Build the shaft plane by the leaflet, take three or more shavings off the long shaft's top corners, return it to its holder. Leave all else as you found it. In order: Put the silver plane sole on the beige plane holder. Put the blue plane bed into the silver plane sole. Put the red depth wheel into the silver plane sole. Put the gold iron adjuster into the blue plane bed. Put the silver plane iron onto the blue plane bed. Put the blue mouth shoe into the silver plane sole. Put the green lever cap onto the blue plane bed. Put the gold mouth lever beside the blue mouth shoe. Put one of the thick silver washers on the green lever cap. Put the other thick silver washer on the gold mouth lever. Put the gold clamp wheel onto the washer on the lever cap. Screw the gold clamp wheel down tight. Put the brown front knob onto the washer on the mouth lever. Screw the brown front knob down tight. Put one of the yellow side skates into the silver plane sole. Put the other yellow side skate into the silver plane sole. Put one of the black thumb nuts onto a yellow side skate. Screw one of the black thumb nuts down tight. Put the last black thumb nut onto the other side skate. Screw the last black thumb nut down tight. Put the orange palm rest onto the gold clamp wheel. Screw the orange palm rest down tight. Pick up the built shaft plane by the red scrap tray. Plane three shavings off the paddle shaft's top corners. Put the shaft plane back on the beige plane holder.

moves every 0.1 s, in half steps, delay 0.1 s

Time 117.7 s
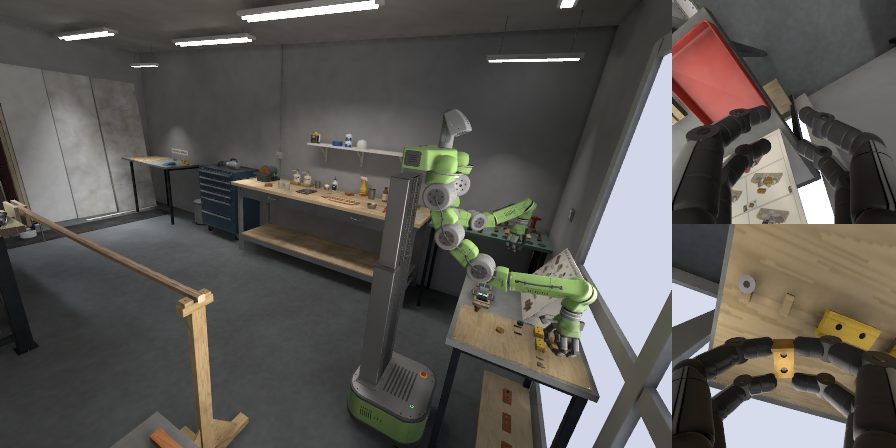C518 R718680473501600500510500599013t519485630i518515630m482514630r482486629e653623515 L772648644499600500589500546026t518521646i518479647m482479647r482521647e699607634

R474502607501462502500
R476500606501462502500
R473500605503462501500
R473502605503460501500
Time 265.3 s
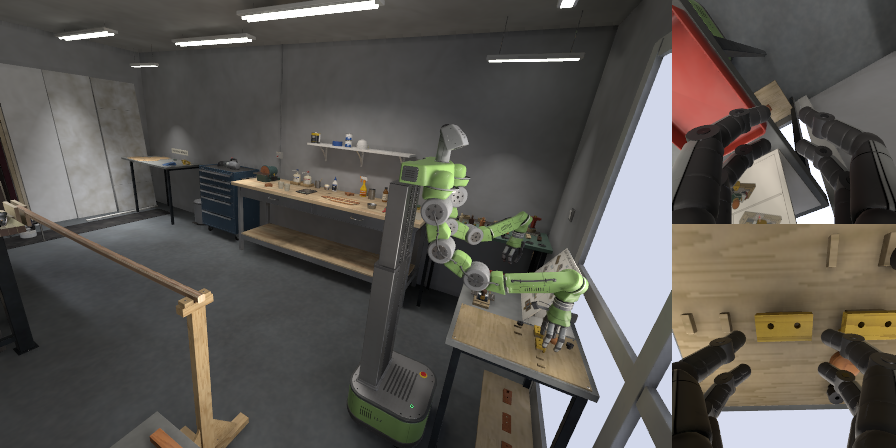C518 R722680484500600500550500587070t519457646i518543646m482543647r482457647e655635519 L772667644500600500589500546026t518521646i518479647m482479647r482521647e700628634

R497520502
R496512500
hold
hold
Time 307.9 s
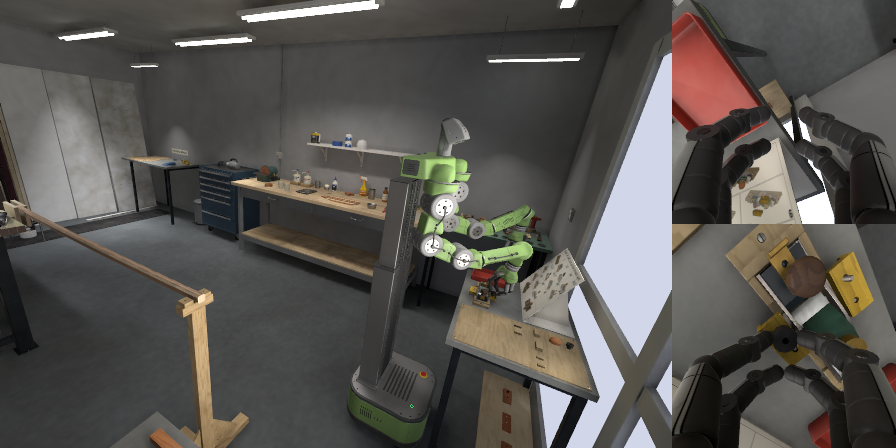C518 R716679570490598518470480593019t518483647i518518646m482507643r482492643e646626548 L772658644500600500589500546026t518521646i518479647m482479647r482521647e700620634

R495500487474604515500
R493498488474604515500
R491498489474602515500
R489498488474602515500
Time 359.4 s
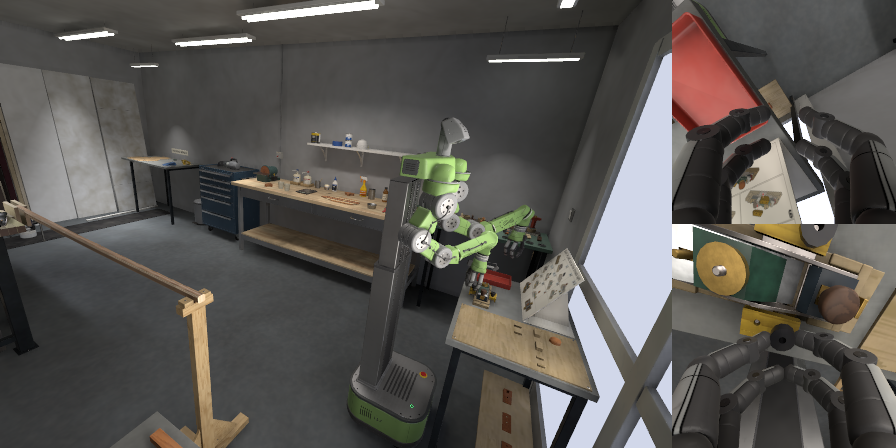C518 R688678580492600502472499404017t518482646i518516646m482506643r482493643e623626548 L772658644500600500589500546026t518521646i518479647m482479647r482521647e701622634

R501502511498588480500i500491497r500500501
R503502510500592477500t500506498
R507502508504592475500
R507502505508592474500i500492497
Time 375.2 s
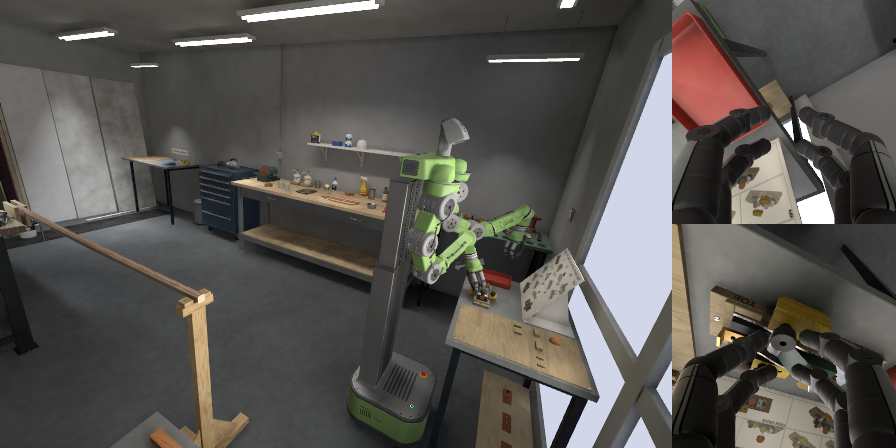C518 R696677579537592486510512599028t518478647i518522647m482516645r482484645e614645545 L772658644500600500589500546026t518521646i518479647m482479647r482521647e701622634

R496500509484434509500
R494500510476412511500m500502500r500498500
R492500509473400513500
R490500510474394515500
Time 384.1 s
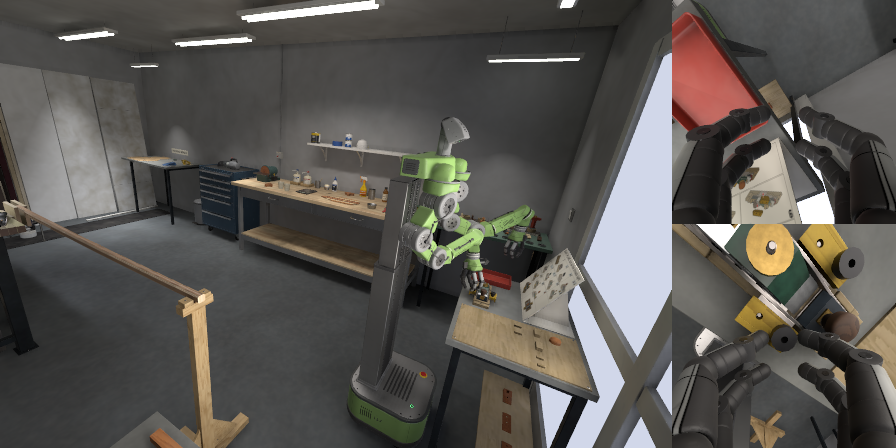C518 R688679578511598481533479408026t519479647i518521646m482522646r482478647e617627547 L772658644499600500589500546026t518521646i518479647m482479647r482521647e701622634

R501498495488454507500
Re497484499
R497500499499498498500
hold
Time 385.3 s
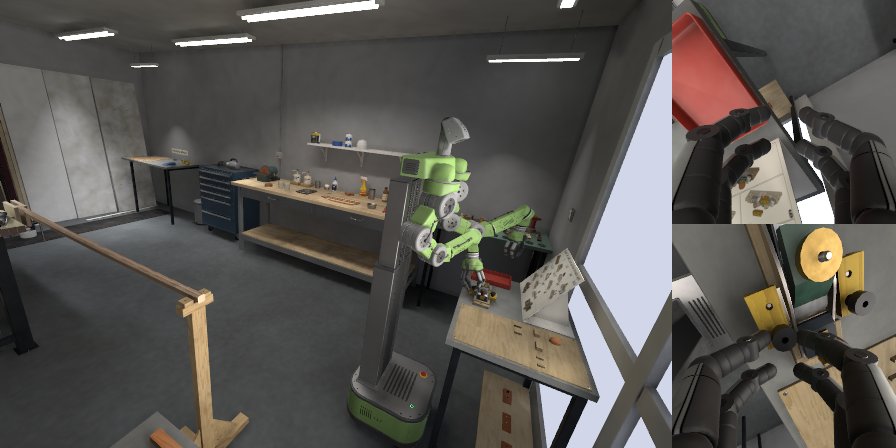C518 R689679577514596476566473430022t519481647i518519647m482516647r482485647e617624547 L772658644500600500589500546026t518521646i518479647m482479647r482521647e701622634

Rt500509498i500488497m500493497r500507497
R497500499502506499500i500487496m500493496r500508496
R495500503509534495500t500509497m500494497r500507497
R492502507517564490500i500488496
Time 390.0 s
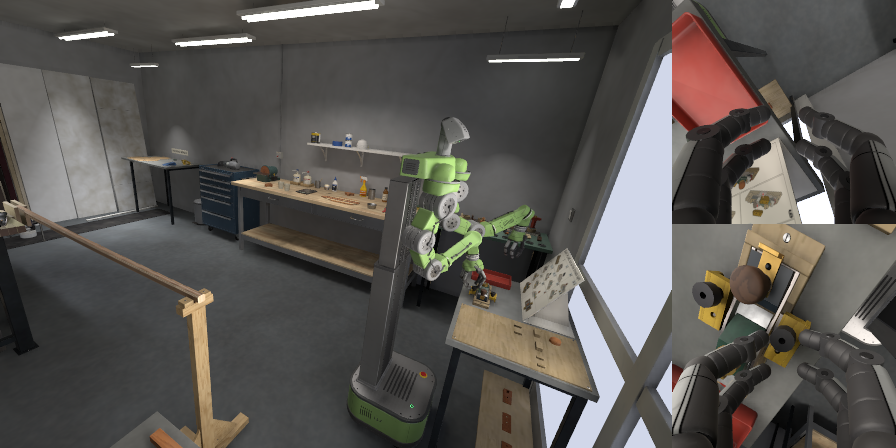C518 R692679584523597500403523493027t519479647i518522646m482521646r482478646e614640545 L773658644499600500589500546026t518521646i518479647m482479647r482521647e701622634

R484502493474394515500
R485502490474394515500
R487500489474394515500
R490500487474394515500
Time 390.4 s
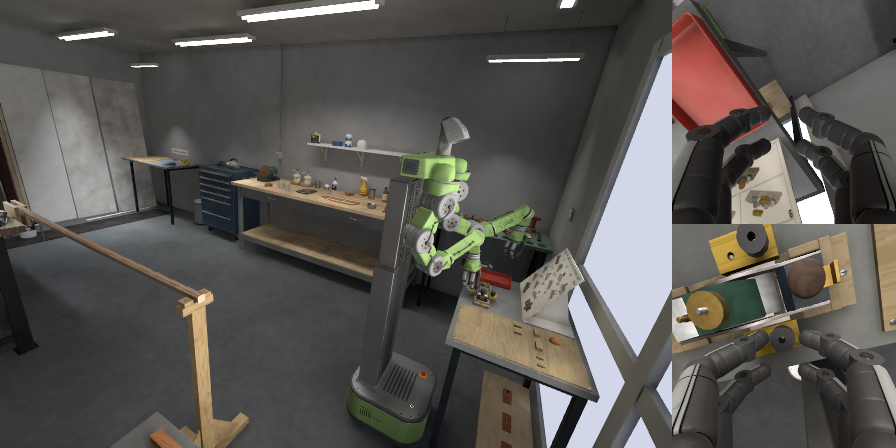C518 R689679582513599495438504422027t519479647i518522646m482522646r482478646e616635546 L772658644500600500589500546026t518521646i518479647m482479647r482521647e701622634

R493500488474394515500
R495498487474392515500
R498498485474394515500
R501498486476400514500
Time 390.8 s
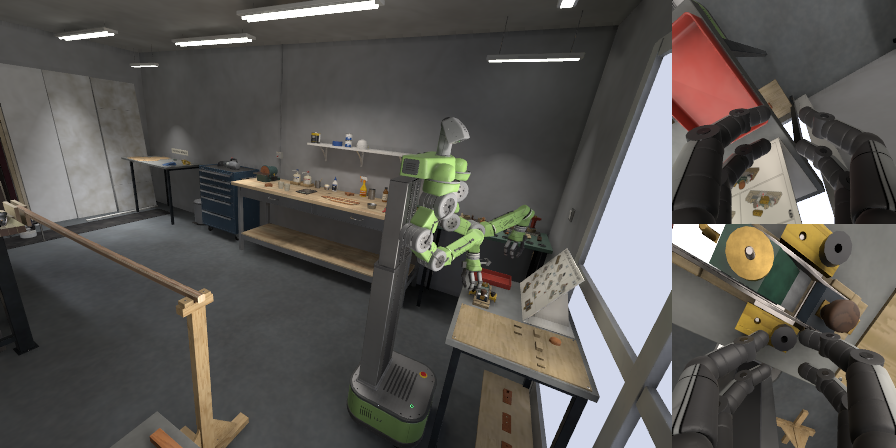C518 R688679579510598484514482403027t519479647i518522646m482522646r482478646e617630547 L772658644499600500589500546026t518521646i518479647m482479647r482521647e701622634

R502498487479410512500
R502498492484436509500
R500498496493470504500
hold
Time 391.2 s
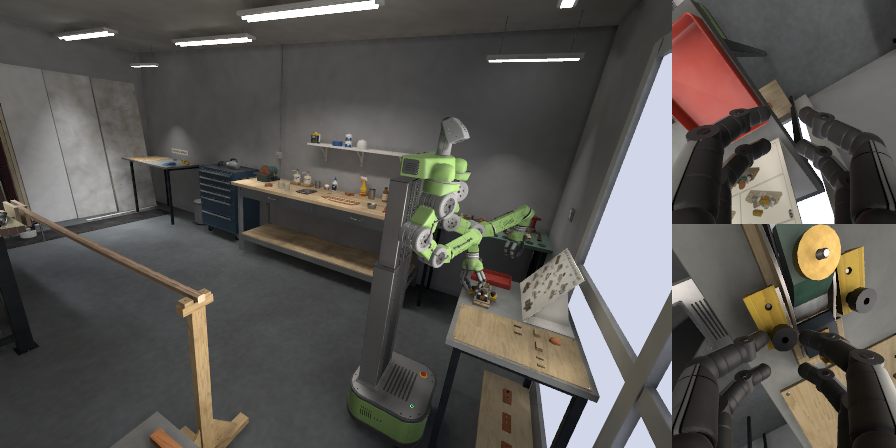C518 R689679576513596476565474429027t519479647i518522646m482522646r482478646e617626547 L772658644500600500589500546026t518521646i518479647m482479647r482521647e701622634

hold
hold
Rt500506499i500496500m500496500r500505500
hold
Rt500506499i500496500m500496500
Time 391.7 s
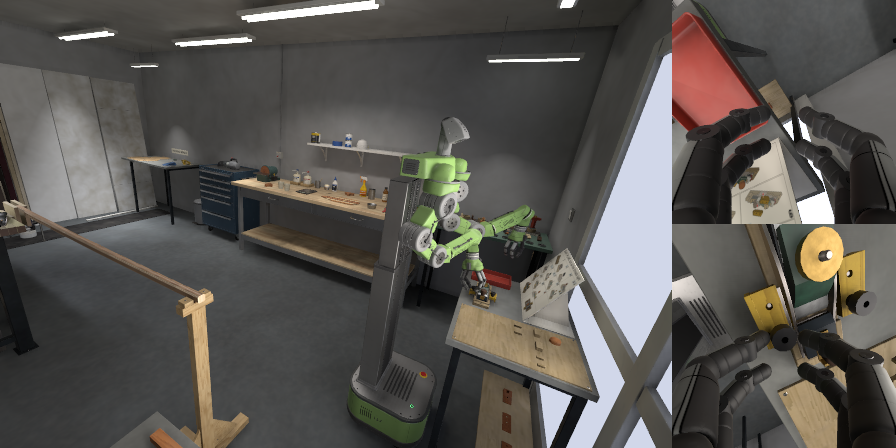C518 R689679576514596477566474430023t519481647i518521646m482520646r482480646e617626547 L772658644500600500589500546026t518521646i518479647m482479647r482521647e701622634

Rt499500500i500495500m500496500r500505500
Rt500499500i500501500m500496500
Rt500502499i500498499m500499499r500501499
Rt500507498i500493498m500495498r500505498
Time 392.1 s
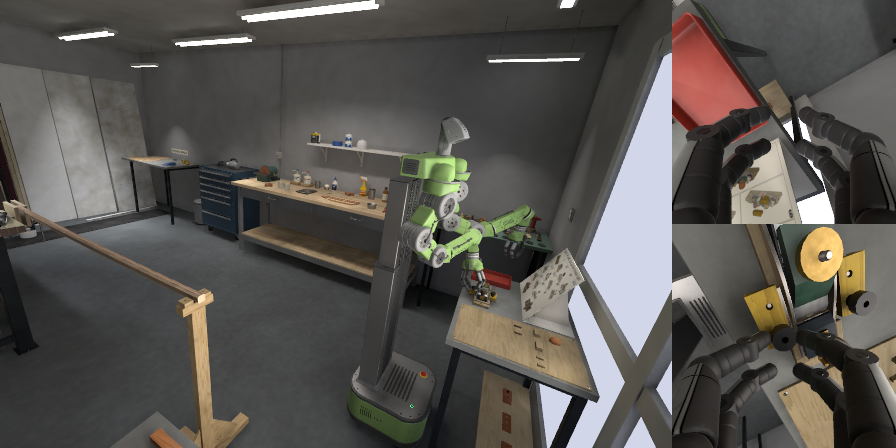C518 R689679576514596477566474429022t518481647i518519647m482516646r482485647e617626547 L772658644500600500589500546026t518521646i518479647m482479647r482521647e701622634

Rt500509497i500489496m500492497r500508496
R497500502503518498500r500507497
R494502506512550493500
R493502508518578487500r500502500
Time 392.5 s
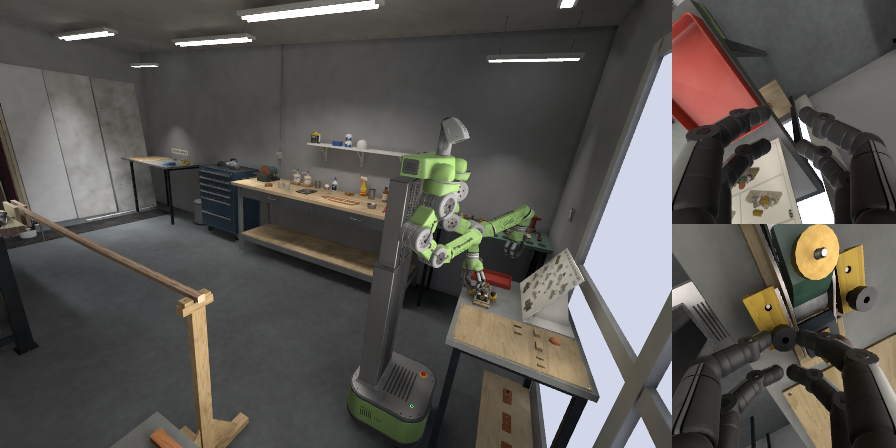C518 R688679577512597478558475422019t518483646i518518646m482509644r482492643e617626547 L772658644500600500589500546026t518521646i518479647m482479647r482521647e701622634

R493502511523596484500i500490497
R496500514526604485500
R498500513526606485500
R501500513526606485500
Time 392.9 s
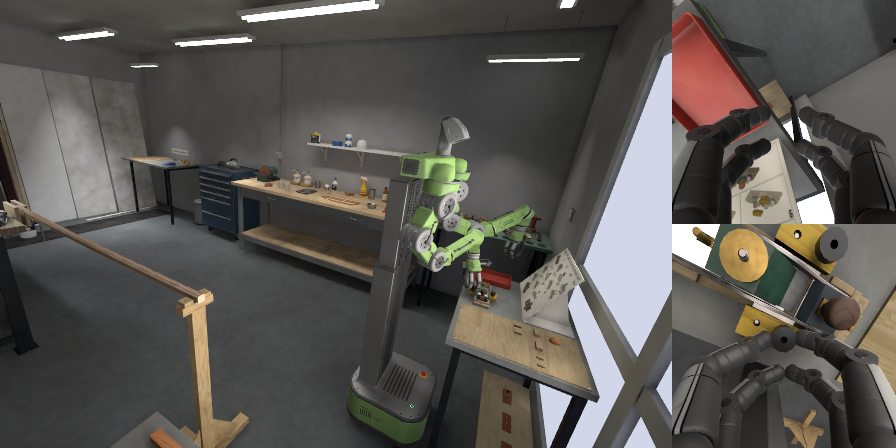C518 R688680580510599487488489401018t518483646i518517646m482508643r482493643e617630547 L772658644500600500589500546026t518521646i518479647m482479647r482521647e701622634

R504500511528606484500
R506498510528606484500
R508498509526606485500
R510498506526606485500
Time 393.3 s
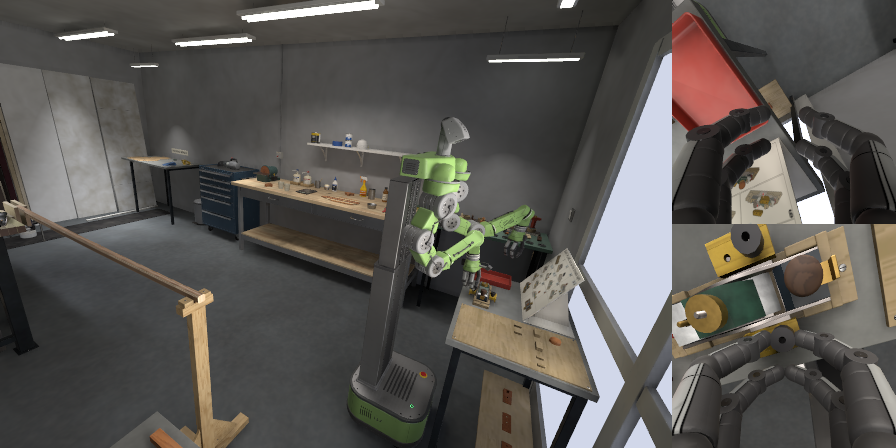C518 R689680583516599498420511441018t518482647i518516645m482508643r482493643e616637546 L772658644500600500589500546026t518521646i518479647m482479647r482521647e701622634

R511498503526606485500t500509497i500493498
R512496500526608485500
R511496496525608483500
R510496494527606482500i500494499
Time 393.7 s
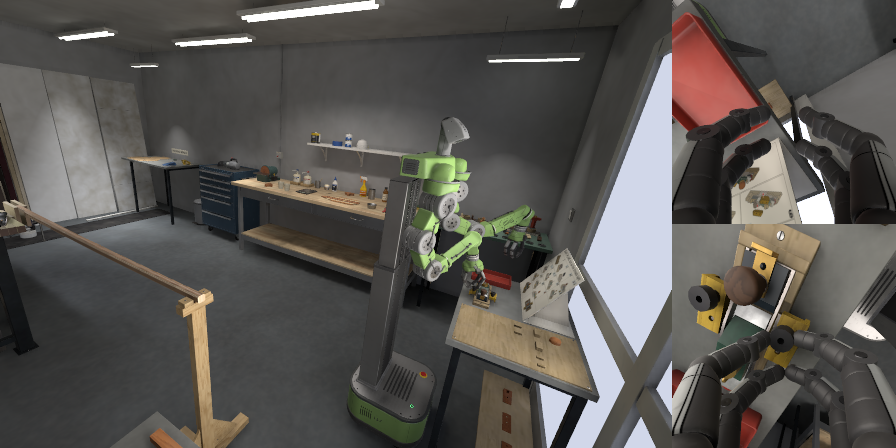C518 R693679584526597500405525519018t518482647i518515645m482508643r482493643e614641545 L772658644500600500589500546026t518521646i518479647m482479647r482521647e701622634

R508496491527606482500
R507496489526606485500
R504496486526606485500
R501498486524600486500
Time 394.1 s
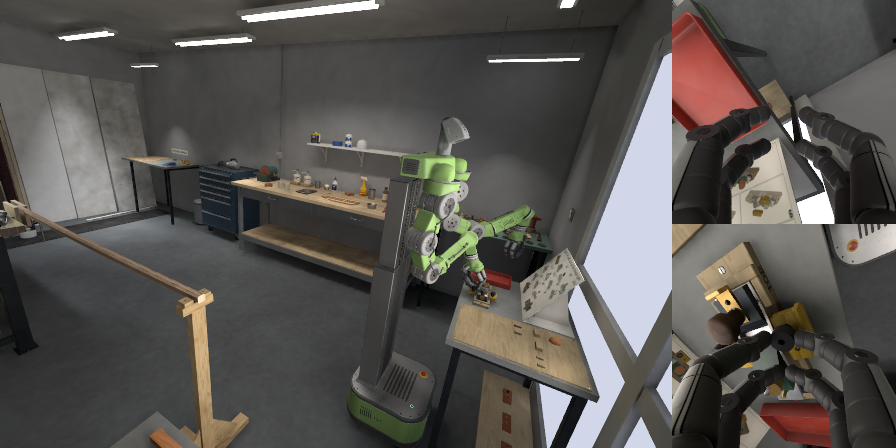C518 R695678582535593494453523585018t518482647i518516645m482508643r482493643e613644544 L772658644500600500589500546026t518521646i518479647m482479647r482521647e701622634

R499500487523590487500
R497500490515566489500
R497500495506530494500
hold
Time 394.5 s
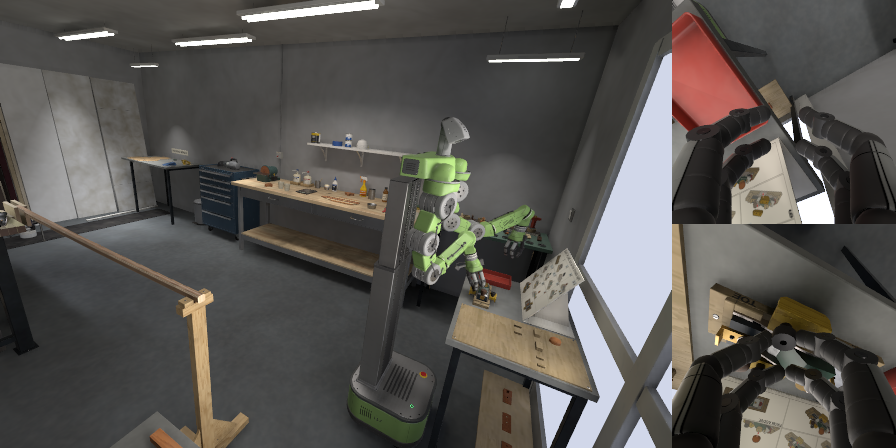C518 R696678579537592486509512599018t518483647i518517646m482508643r482493643e614646545 L772658644500600500589500546026t518521646i518479647m482479647r482521647e701622634

hold
Rt500506498i499493498
Rt500502499i500498499
Rt500499500i500501500m500501500r500499500
Rt500499500i500501500m500502500r500498500
Rt500498500i500502500m500503500r500497500
Rt500497500i500502500m500503500r500497500
Rt500496500i500504500m500504500r500496500
Rt500498500i500503500m500505501r500494501
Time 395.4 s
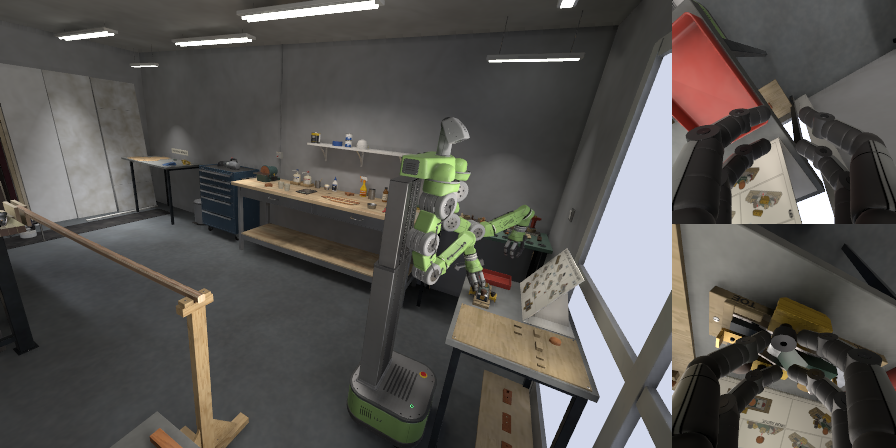C518 R696678579537592485509512599024t518480647i518520646m482511643r482490643e614646545 L772658644500600500589500546026t518521646i518479647m482479647r482521647e701622634

Ri500501500m500507502r500492502
Ri500499500m500507502r500492502
R498498501500494500500m500506502r500494502
R498498504493466504500r500496501
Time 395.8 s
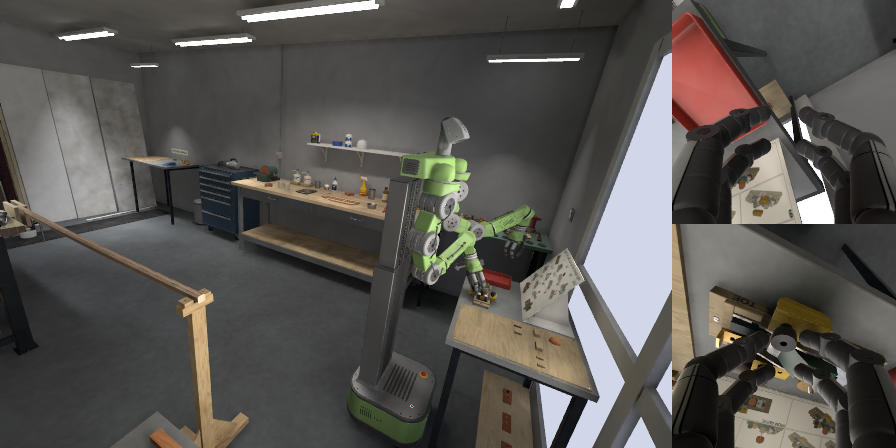C518 R696678579537592486509512599027t518479647i518522646m482518645r482482645e614646545 L772658644500600500589500546026t518521646i518479647m482479647r482521647e701622634

R495500507484436509500r500497501
R494500510477412513500m500502501
R493500511474400515500
R490500510474396515500
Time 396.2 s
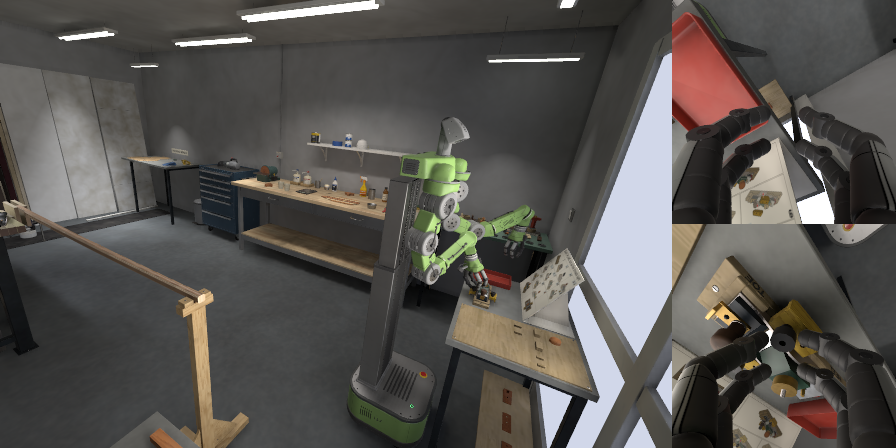C518 R695678581536593493457523587027t518479647i518521646m482521646r482479646e613645545 L772658644500600500589500546026t518521646i518479647m482479647r482521647e701622634

R487502510474394515500
R485502506474392515500
R484502504474392515500
R485502502474394515500
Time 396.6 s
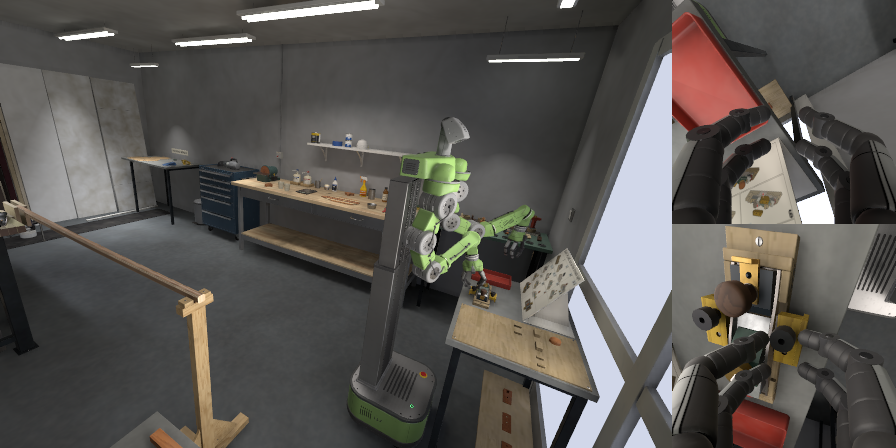C518 R693679584527596500406526524027t518479647i518521646m482522647r482479646e613643545 L772658644500600500589500546026t518521646i518479647m482479647r482521647e701622634

R485502497474394515500
R484500493474394515500
R484500493474394515500
R488500491474394515500
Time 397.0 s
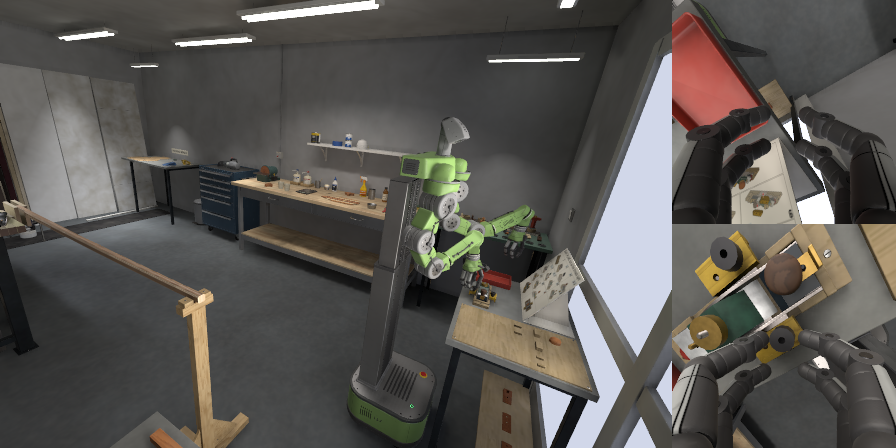C518 R690679583516599498418512445026t518479647i518521646m482522647r482479646e615639546 L772658644500600500589500546026t518521646i518479647m482479647r482521647e701622634

R489502488474394515500
R492500486474394515500
R494500485474392515500
R497498486474394515500
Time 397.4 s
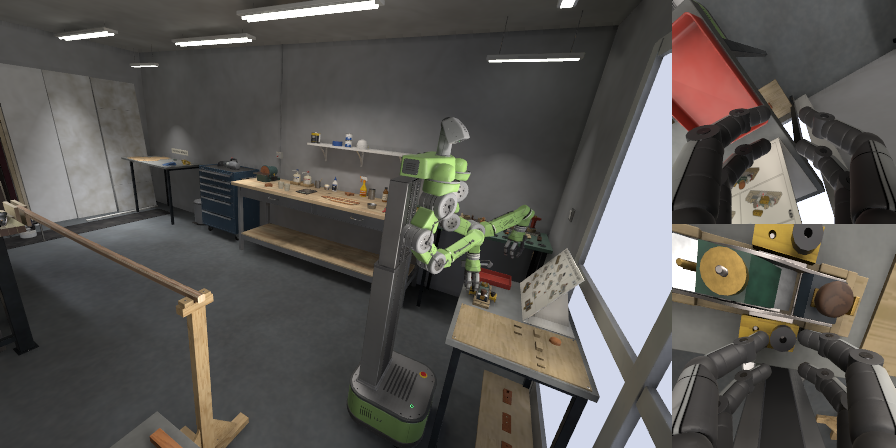C518 R688680580510599488483490402026t518479647i518521646m482522647r482479646e617633547 L772658644500600500589500546026t518521646i518479647m482479647r482521647e701622634

R498498485474396515500
R502498487477404513500
R503498489481420511500
R500498496490454506500
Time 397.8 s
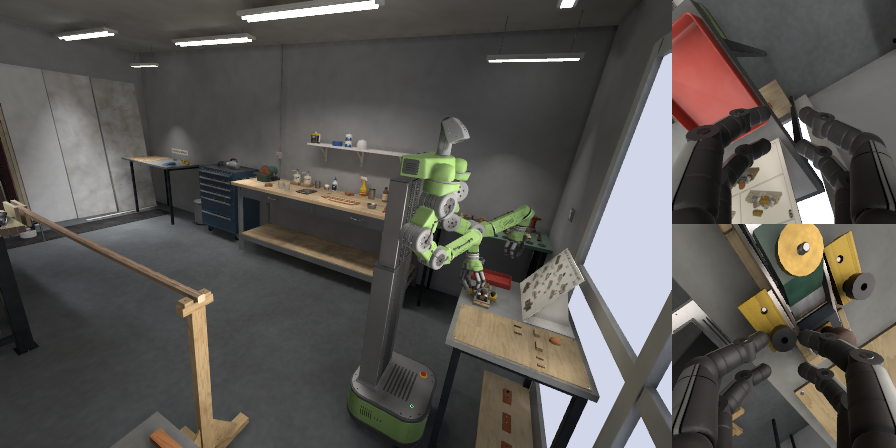C518 R688679577512597478555475421026t518479647i518521646m482522647r482479646e617628547 L772658644500600500589500546026t518521646i518479647m482479647r482521647e701622634

R499498498497484502500
hold
hold
Rt501503500i500498500m500497500r500502500
Rt501505500i500496500m500494500r500504500
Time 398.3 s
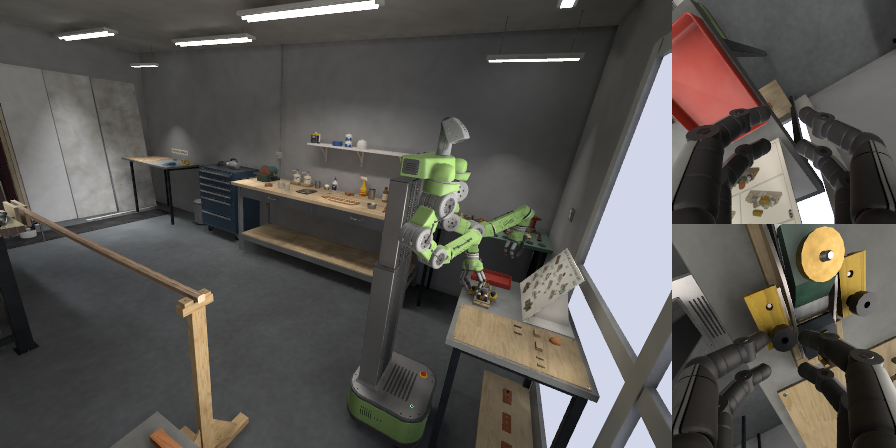C518 R689679576514596476566473430026t518479647i518521646m482522647r482479646e617627547 L772658644499600500589500546026t518521646i518479647m482479647r482521647e701622634

Rt500505500
Rt500501500i500496500m500494500r500504500
Ri500501500r500504500
Rt500503499i500498500m500498499r500501500
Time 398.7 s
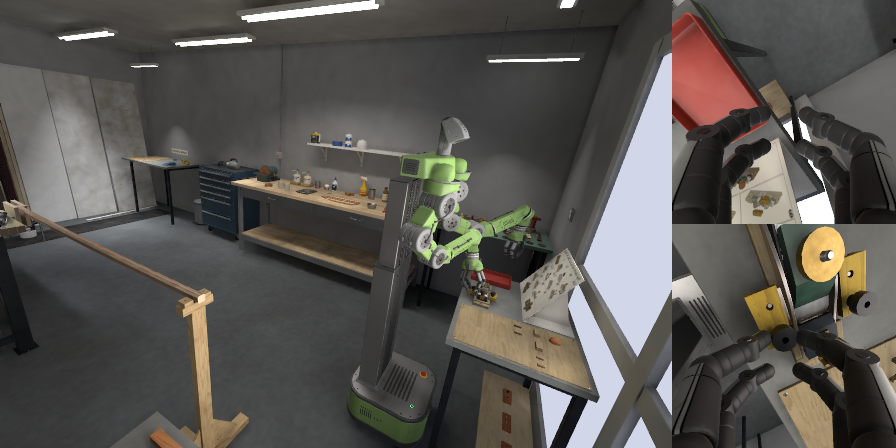C518 R689679577514596476566473430021t518481647i518519647m482515647r482483646e617627547 L772658644500600500589500546026t518521646i518479647m482479647r482521647e701622634

Rt500507498i500493498m500494497r500505498
Rt500509497i500489497m500491496r500508497
R496500500502506499500t500509497i500490496
R495500503509534495500i500490496
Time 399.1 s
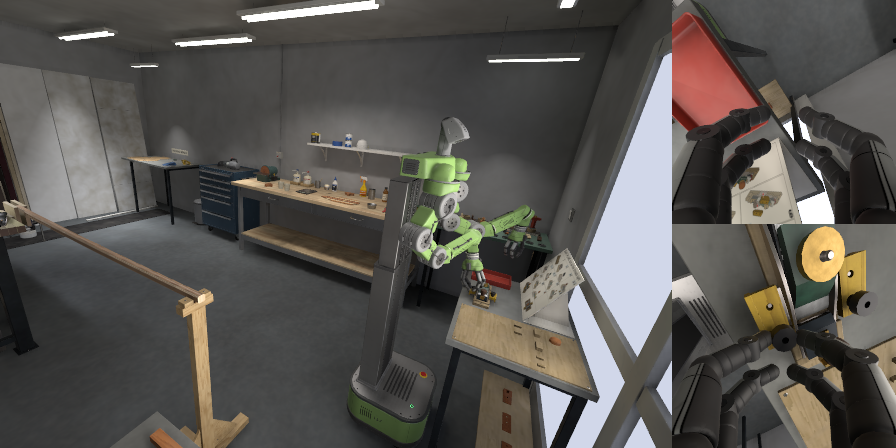C518 R689679577514596477566474429019t518483647i518518647m482508644r482489644e617627547 L772658644500600500589500546026t518521646i518479647m482479647r482521647e701622634

R492500507516566491500
R494500510523588487500
R495502512525600483500i500490497
R496500514525606483500
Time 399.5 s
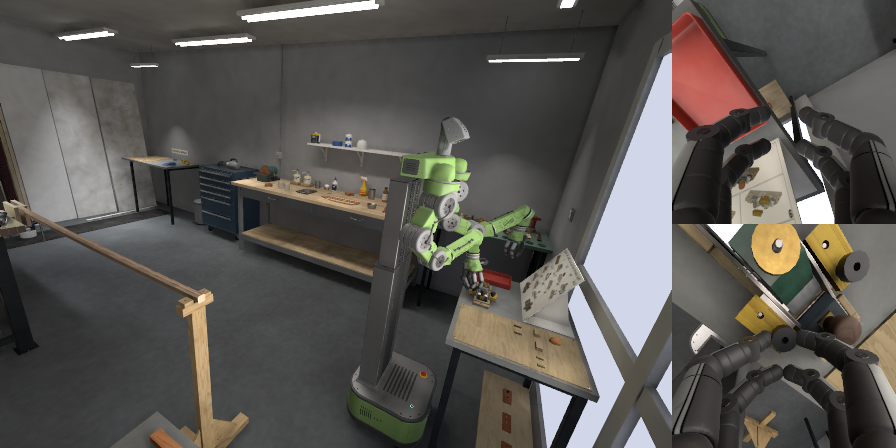C518 R688680579510598483519482403018t518483647i518517646m482506643r482491644e617630547 L773658644500600500589500546026t518521646i518479647m482479647r482521647e701622634

R499500514526606485500
R502500512526606485500
R506498510526606485500
R508498509528608484500
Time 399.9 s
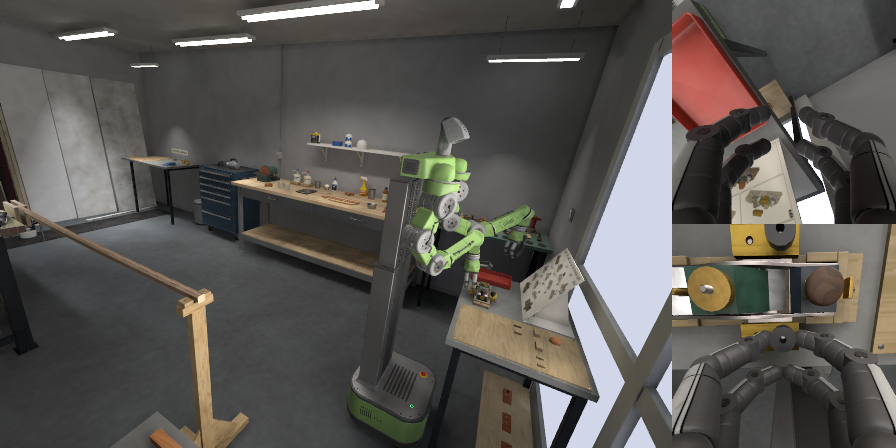C518 R689680582512599494442502419018t518483647i518516646m482506643r482491644e617635547 L772658644499600500589500546026t518521646i518479647m482479647r482521647e701622634

R508498507528608484500
R509496504526606485500
R512496500526606485500i500494499
R512496498525606483500
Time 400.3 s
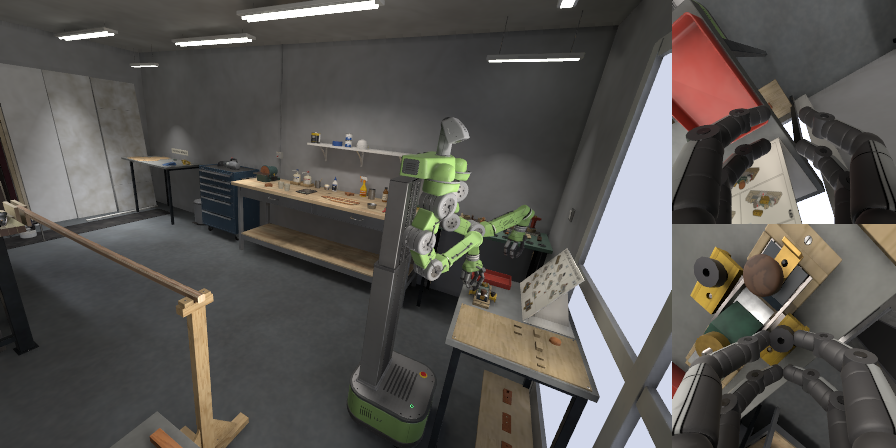C518 R691680584522598500403522488018t518482647i518516645m482506643r482491644e615641545 L772658644500600500589500546026t518521646i518479647m482479647r482521647e701622634

R511496496525606483500
R509496492528606484500
R507496489528608484500
R506496487525608483500
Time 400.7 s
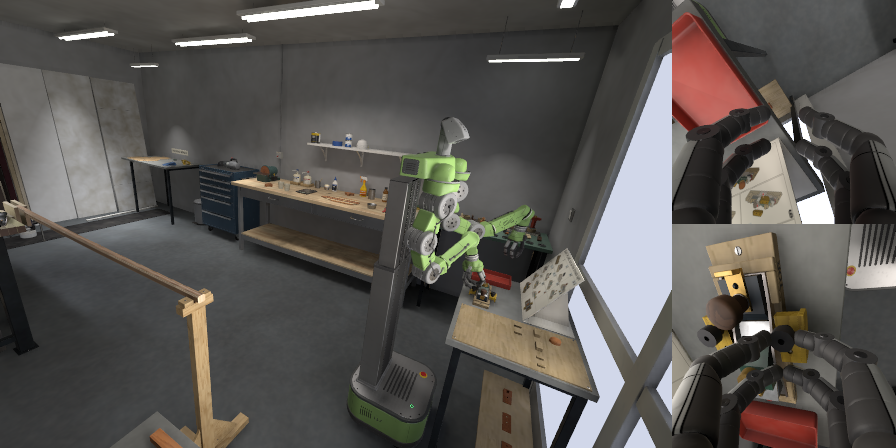C518 R695679583532595497429526565018t518482647i518516646m482506643r482491644e613644545 L772658644500600500589500546026t518521646i518479647m482479647r482521647e701622634

R504498486525604483500
R499498487524594486500t500510496
R498498488519580489500
R498500492510548494500
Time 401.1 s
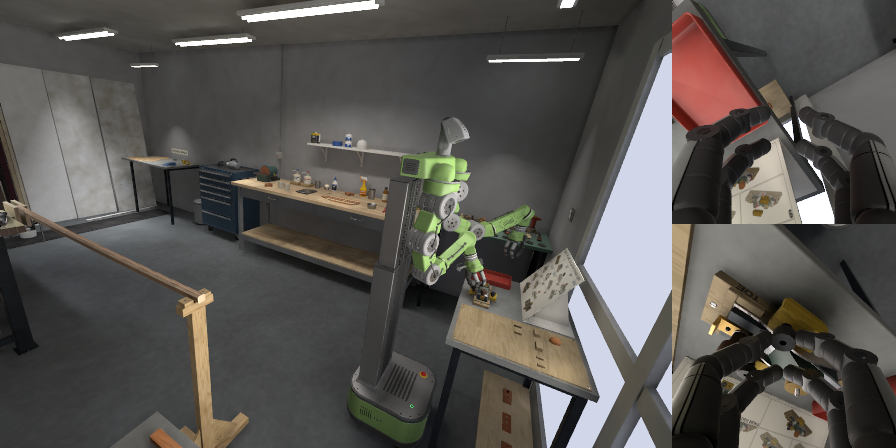C518 R696678580537592488495515599018t518483647i518517646m482506643r482491644e613646545 L772658644500600500589500546026t518521646i518479647m482479647r482521647e701622634

R497500499503516498500t501508497i499491497
hold
R497500499
Rt500506498i499493498
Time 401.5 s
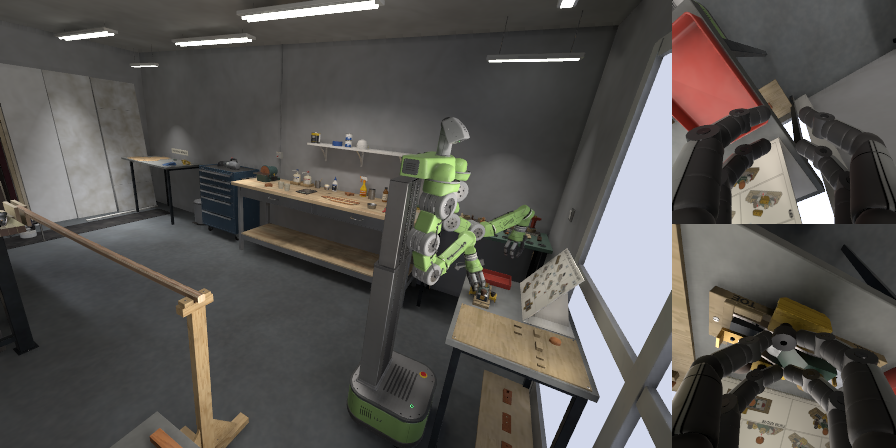C518 R696678579537592486509512599018t518484647i518518646m482506643r482491644e614646545 L772658644499600500589500546026t518521646i518479647m482479647r482521647e701622634

Rt500502499i500498499
Rt500499500i500501500m500501500r500499500
Rt500499500i500501500m500502500r500498500
Rt500498500i500502500m500503500r500497500
Rt500498500i500502500m500503500r500497500
Rt500496500i500504500m500504500r500496500
Rt500497500i500503500m500506501r500495501
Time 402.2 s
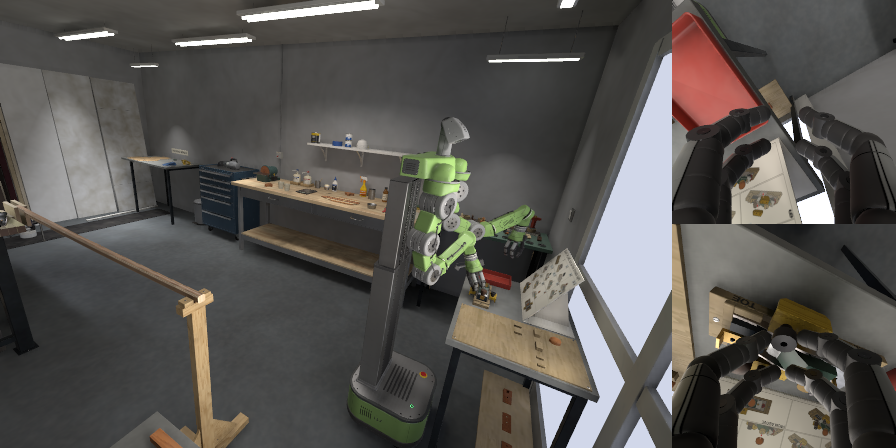C518 R696678579537592486509512599024t518481647i518520646m482509643r482488644e614646545 L772658644500600500589500546026t518521646i518479647m482479647r482521647e701622634

Ri500501500m500509502r500493502
Ri500499500m500509503r500493502
R498498501500496500500m500507502
R498498504493468504500r500497501
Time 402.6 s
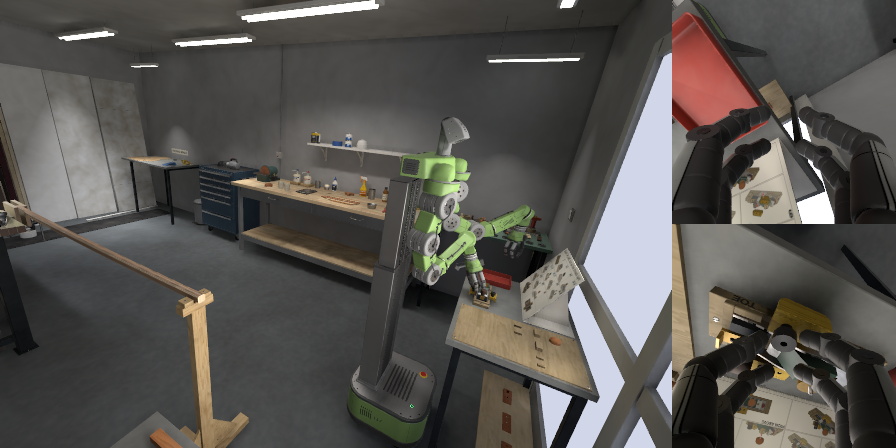C518 R696678579537592486509512599028t518478647i518522646m482518645r482481646e614646545 L772658644500600500589500546026t518521646i518479647m482479647r482521647e701622634

R495500507483434507500m500503501r500498501
R494500510477412513500
R493500511476400514500
R488502511474394515500
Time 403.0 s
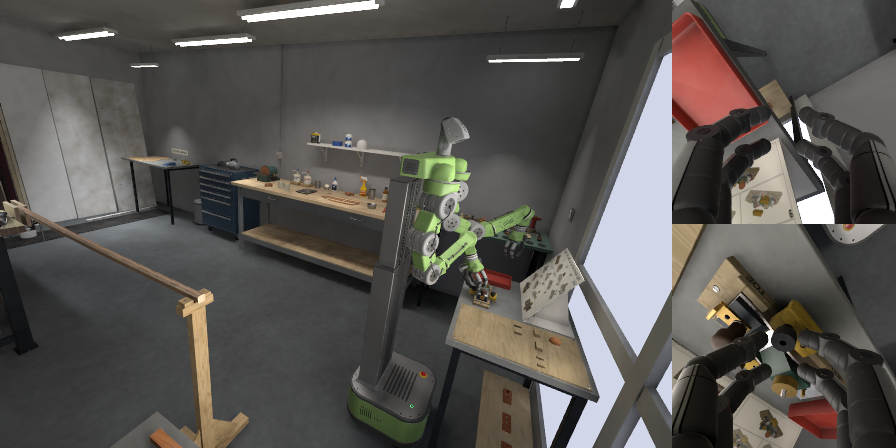C518 R695678581535593493458523588027t518478647i518521646m482521647r482479646e613646545 L772658644500600500589500546026t518521646i518479647m482479647r482521647e701622634

R487502510474394515500
R487502505474394515500
R484502504474394515500
R484502500474394515500
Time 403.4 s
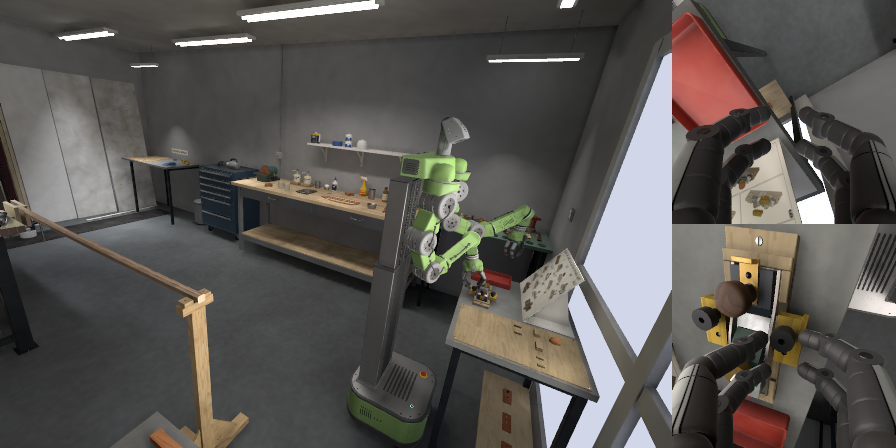C518 R693679583527596500407526524027t518478647i518521646m482521647r482479647e614643545 L772658644500600500589500546026t518521646i518479647m482479647r482521647e701622634

R485500497474394515500
R484500496474392515500
R484502493474392515500
R487502489474394515500
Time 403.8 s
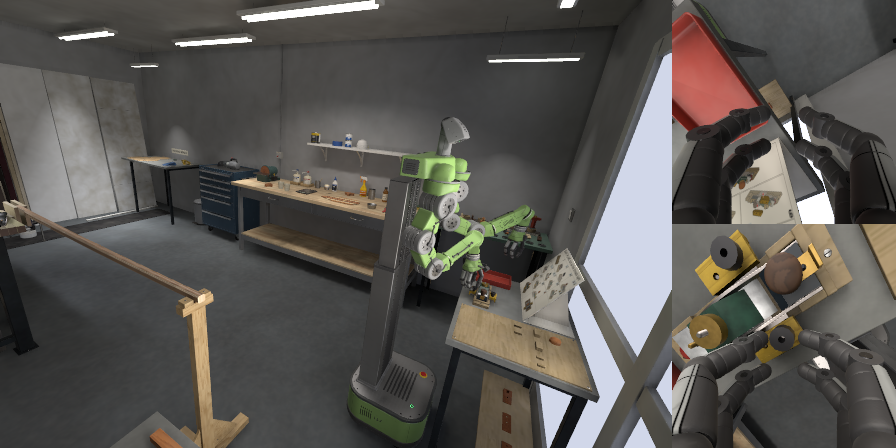C518 R690679583516599498418512444027t518478647i518521646m482521647r482479647e616639546 L772658644500600500589500546026t518521646i518479647m482479647r482521647e701622634

R489500488474394515500
R490500487474394515500
R495498487474394515500
R498498485474394515500
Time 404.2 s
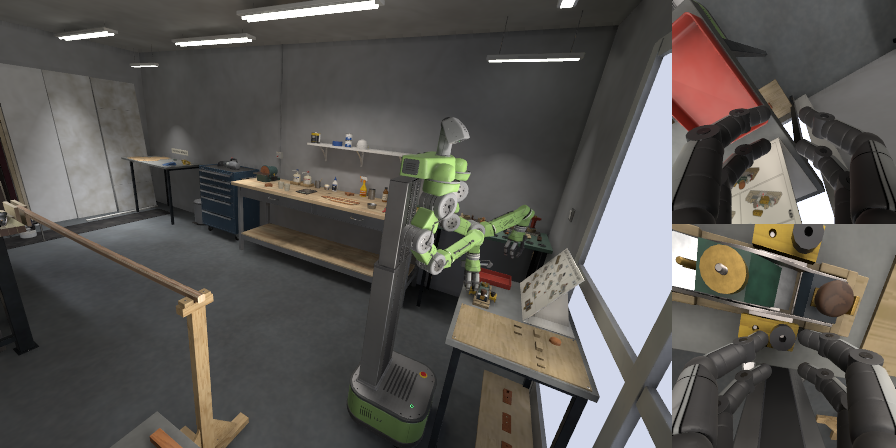C518 R688680580510599488483490402027t518478647i518521646m482521647r482479647e617634547 L772658644500600500589500546026t518521646i518479647m482479647r482521647e701622634

R501498486474394515500
R502498487477404513500
R501498490481420511500
R500498493490454506500e497484499
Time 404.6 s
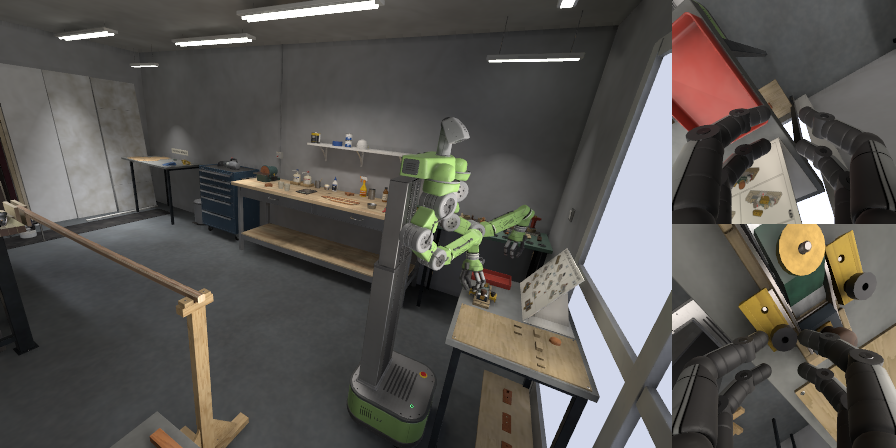C518 R688679577512597478555475420027t518478647i518521646m482521647r482479647e618629548 L772658644499600500589500546026t518521646i518479647m482479647r482521647e701622634

R498500497497484502500
hold
hold
R498498501
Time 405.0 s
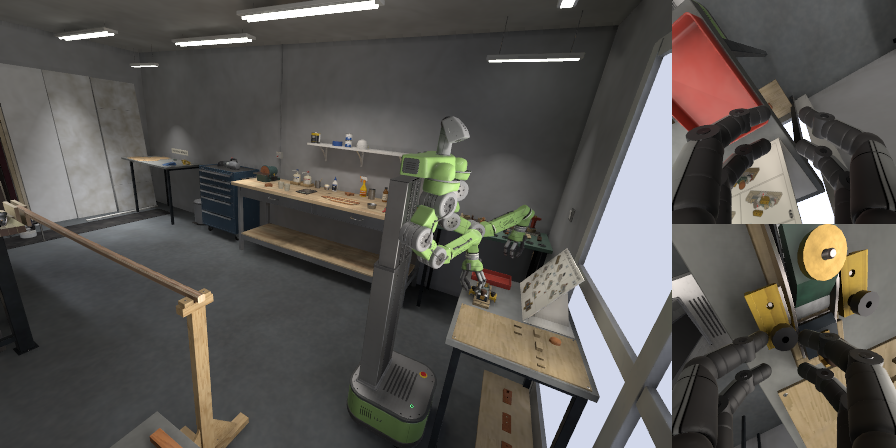C518 R689680576513596477566474430027t518478647i518521646m482521647r482479647e617627547 L772658644499600500589500546026t518521646i518479647m482479647r482521647e701622634

hold
R498498501
hold
hold
R497498499
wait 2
Rt500506500i500496500m500495500r500505500
hold
Rt500506500i500496500m500495500r500505500
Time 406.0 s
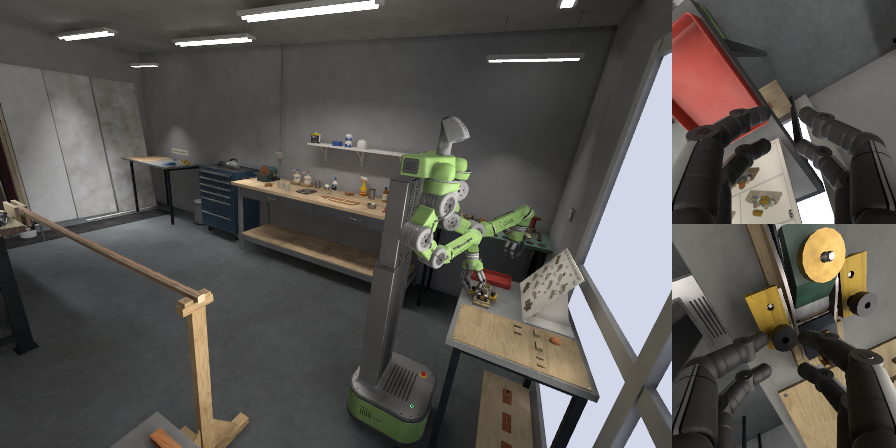C518 R689679577513596477566474430026t518479647i518521646m482521647r482480647e617627548 L772658644499600500589500546026t518521646i518479647m482479647r482521647e701622634

Rt500501500i500499500r500502500
Rt500505498i500494498m500495498r500504498
Rt500508496i500489496m500491496r500509496
R497500502503516498500
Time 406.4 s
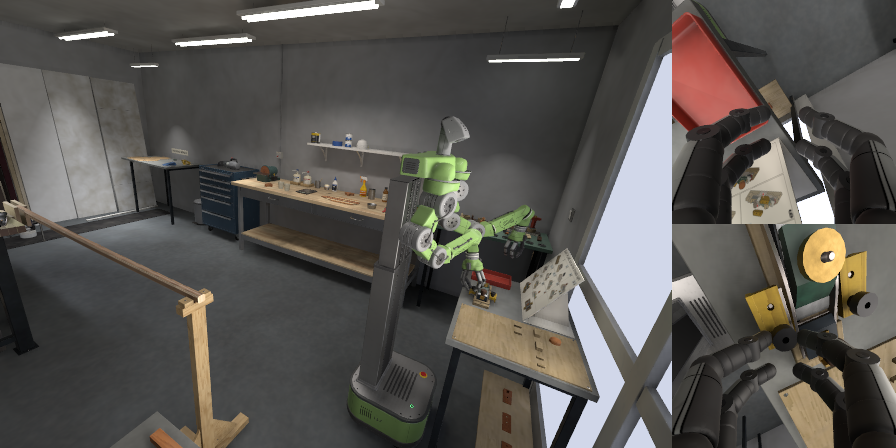C518 R689679577513596477566474430021t518483647i518519647m482516646r482484646e617627547 L772658644500600500589500546026t518521646i518479647m482479647r482521647e701622634

R495500503509542492500t500508497i500489496m500494498r500507498
R494500506515560489500r500503500
R493500508517568490500
R494500506514552492500
